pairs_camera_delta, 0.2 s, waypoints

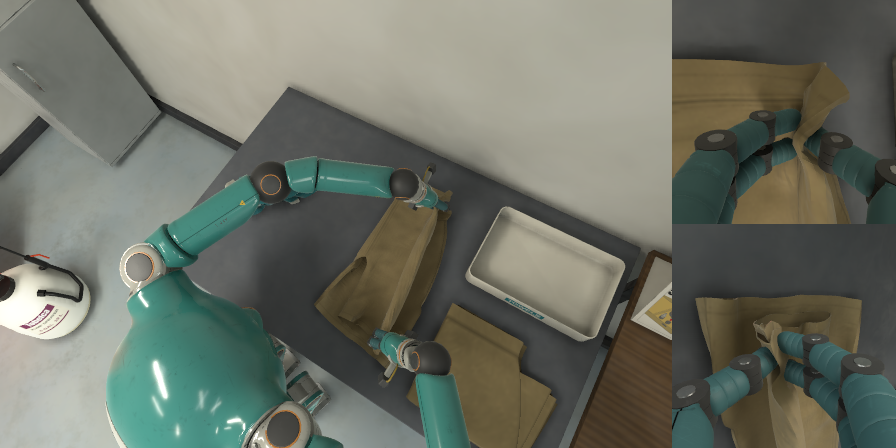R 103 281 1014, -31 12 94, -78 -59 -18, 0, tips 0 -12 145, 12 3 146, -12 3 146. L 268 -60 1186, 49 13 86, 75 44 -49, 0, tips 0 21 143, 12 4 145, -12 3 143. Base. Camera 1170, -10 -39 -92

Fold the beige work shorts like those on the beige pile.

R: position x=-18 y=-16 z=-12 rotation rx=+0.1 ry=-0.9 rz=+0.4 thumb thumb_x=+0 thumb_y=+30 thumb_z=-18 index index_x=+0 index_y=-22 index_z=-13 middle middle_x=+0 middle_y=-23 middle_z=-13 | L: position x=-11 y=-12 z=-8 rotation rx=+0.7 ry=-0.6 rz=-0.2 thumb thumb_x=+0 thumb_y=-25 thumb_z=-12 index index_x=+0 index_y=+19 index_z=-12 middle middle_x=+0 middle_y=+16 middle_z=-10 | base forward=+0 left=+0 turn_left=+0.0
